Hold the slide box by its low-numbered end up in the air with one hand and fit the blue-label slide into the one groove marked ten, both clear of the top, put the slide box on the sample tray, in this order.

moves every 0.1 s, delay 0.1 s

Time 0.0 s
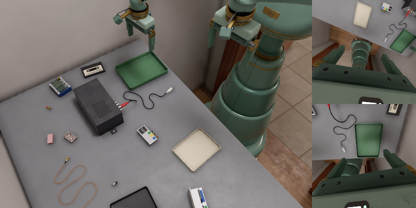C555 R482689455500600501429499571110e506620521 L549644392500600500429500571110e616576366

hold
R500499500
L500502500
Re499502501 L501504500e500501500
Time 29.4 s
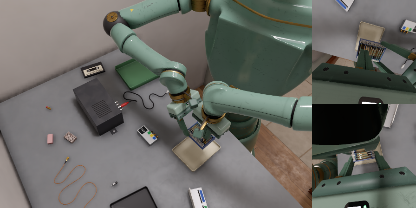C555 R531711368536584459425500434060e463659444 L540705359501600500434500575000e600625328

hold
hold
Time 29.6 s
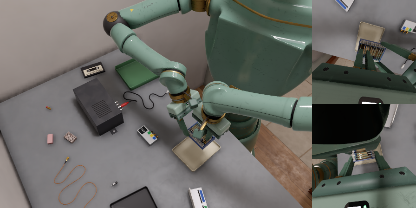C555 R531711368536584459425500434060e463659444 L540706359501600500434500575008e600625328

L501498501
L501493500
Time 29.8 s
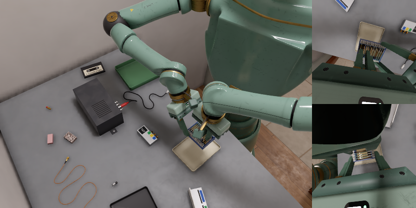C555 R531711368536584459425500434060e463659444 L540706359501600500434500575008e600625328

L502486498500500500505
L505479495
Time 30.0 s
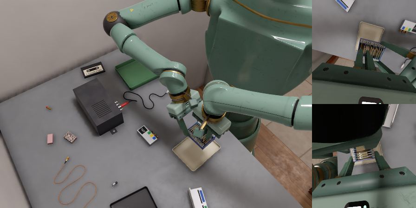C555 R531711368536584459425500434060e463659444 L540704359501600500434500575008e600624328

L510475490500500500519
L519478479
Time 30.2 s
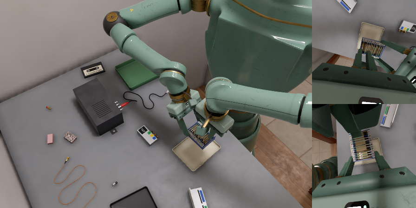C555 R531711368536584459425500434060e463659444 L541698357501600500434500575027e602621328

L526483470500500500522
L529486467
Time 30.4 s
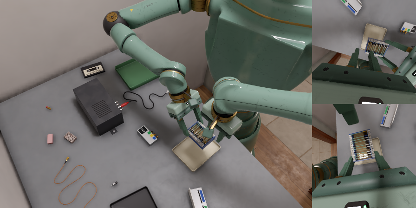C555 R531711368536584459425500434060e463659444 L546694352500600500434500575043e608618326

L529487468500500499521
L525490472
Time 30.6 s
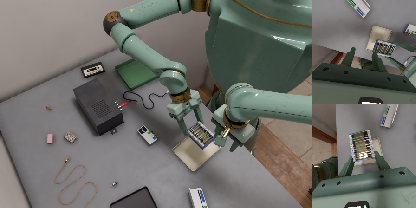C555 R531711368536584459425500434060e463659444 L553691344500600500434500575065e617616324

L520492477500500499508
L514495484
